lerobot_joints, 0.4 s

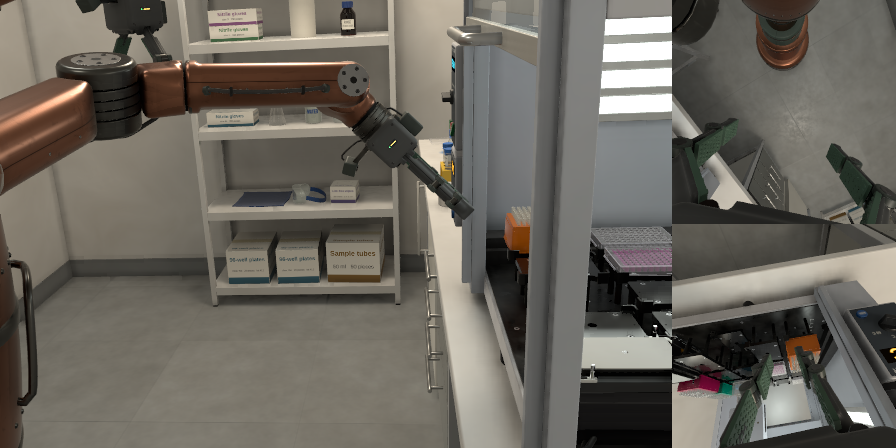R joints 118 -18 124 70 65 44 -162, 854 -216 175, 52 -47 -71, 64 77 -5, 40. L joints 121 65 -86 89 -59 100 -129, 504 154 349, 0 0 -100, 0 100 0, 138. Torso joints 362. Camera 22 -922 498, 60 74 -31, 76 -64 -5
{"right_j1.pos": 118.5, "right_j2.pos": -17.7, "right_j3.pos": 124.2, "right_j4.pos": 70.4, "right_j5.pos": 65.1, "right_j6.pos": 44.1, "right_j7.pos": -162.3, "right_grip.pos": 29, "left_j1.pos": 121.0, "left_j2.pos": 64.7, "left_j3.pos": -86.0, "left_j4.pos": 89.4, "left_j5.pos": -59.4, "left_j6.pos": 100.2, "left_j7.pos": -128.7, "left_grip.pos": 100, "t1.pos": 361.8}

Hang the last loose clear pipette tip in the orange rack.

{"right_j1.pos": 119.3, "right_j2.pos": -18.8, "right_j3.pos": 124.5, "right_j4.pos": 72.1, "right_j5.pos": 65.1, "right_j6.pos": 44.4, "right_j7.pos": -162.4, "right_grip.pos": 29, "left_j1.pos": 121.0, "left_j2.pos": 64.8, "left_j3.pos": -86.0, "left_j4.pos": 89.5, "left_j5.pos": -59.4, "left_j6.pos": 100.1, "left_j7.pos": -128.6, "left_grip.pos": 100, "t1.pos": 361.7}
